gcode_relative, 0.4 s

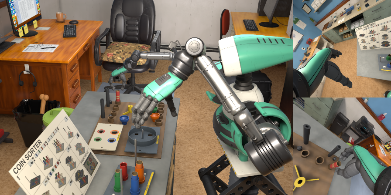R 500 -649 113, -1 0 -100, 96 -29 -1, 34, tips 15 23 124, 24 71 125, 6 72 125, -10 40 66, -21 39 59. L 424 331 481, 0 -1 -100, -96 -26 0, 96, tips 15 12 123, 21 -106 124, 4 -106 125, -13 -107 122, -28 -104 102. Base. Camera 548 1185 977, -10 -89 -45, -99 11 1

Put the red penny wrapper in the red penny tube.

T1 G91 G1 X0.3 Y0.3 Z-20.7 A0.0 B0.0 C0.0 S32.4
